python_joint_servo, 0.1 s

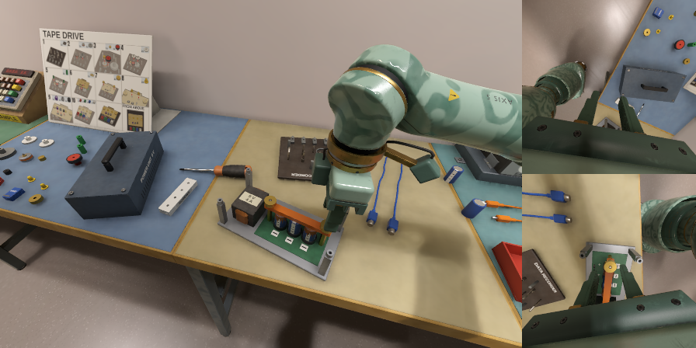R joints 104 35 -78 118 -128 125 141, 436 -119 947, 0 1 -100, -98 19 0, 38. L joints 154 63 -109 101 -120 145 -108, 440 361 1124, 0 0 -100, 100 0 0, 36. Torso joints 218. Base. Head 0 43. Camera 203 0 1256, 73 0 -68, 0 -100 0
right.servo_j([1.808, 0.614, -1.365, 2.068, -2.230, 2.173, 2.465])
right.gripper.move(0.038)
left.servo_j([2.686, 1.101, -1.907, 1.763, -2.101, 2.524, -1.892])
left.gripper.move(0.036)
torso.move(0.218)
base.move(0.000, 0.000, 0.000)
head.move(0.001, 0.751)

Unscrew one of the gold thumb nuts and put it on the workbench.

right.servo_j([1.800, 0.616, -1.367, 2.072, -2.235, 2.167, 2.467])
